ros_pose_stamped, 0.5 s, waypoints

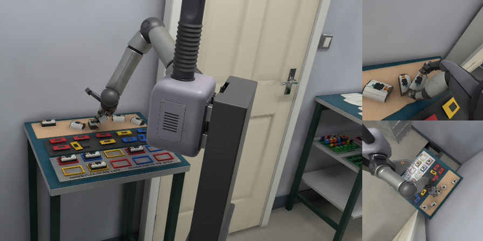R 463 -356 911, 50 -6 -87, -12 -99 0, 51, tips 13 6 105, 20 70 105, 5 70 105, -8 35 47. Base. Camera -201 1023 1626, 21 -89 -41, -95 -28 13
pose: {position: {x: 0.4630, y: -0.3561, z: 0.9106}, orientation: {x: 0.964, y: -0.055, z: 0.259, w: 0.017}}
gripper: {position: 0.0510}
thumb: {thumb_x: 0.0126, thumb_y: 0.0061, thumb_z: 0.1047}
index: {index_x: 0.0199, index_y: 0.0697, index_z: 0.1052}
middle: {middle_x: 0.0054, middle_y: 0.0699, middle_z: 0.1052}
ring: {ring_x: -0.0081, ring_y: 0.0354, ring_z: 0.0470}
base: {forward: 0.0000, left: 0.0000, turn_left: 0.000}

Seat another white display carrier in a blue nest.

pose: {position: {x: 0.3784, y: -0.3009, z: 0.9103}, orientation: {x: 0.911, y: 0.322, z: 0.242, w: -0.089}}
gripper: {position: 0.0361}
thumb: {thumb_x: 0.0133, thumb_y: 0.0235, thumb_z: 0.1035}
index: {index_x: 0.0191, index_y: 0.0607, index_z: 0.1053}
middle: {middle_x: 0.0046, middle_y: 0.0617, middle_z: 0.1039}
ring: {ring_x: -0.0081, ring_y: 0.0346, ring_z: 0.0478}
base: {forward: 0.0003, left: -0.0004, turn_left: 0.000}
